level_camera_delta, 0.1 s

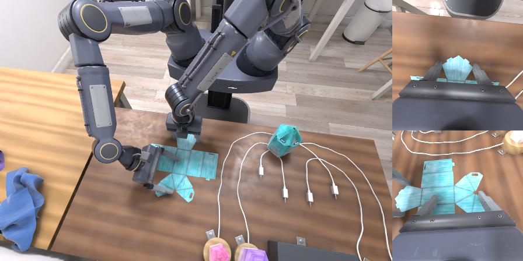R -93 625 175, 71 69 -13, -17 0 -98, 100. L -50 630 315, 0 100 0, 99 0 -17, 77. Base. Camera 642, -2 88 48, 100 2 0

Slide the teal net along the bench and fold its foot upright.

R500503500500500501500 L500496499500500500496 B500500500
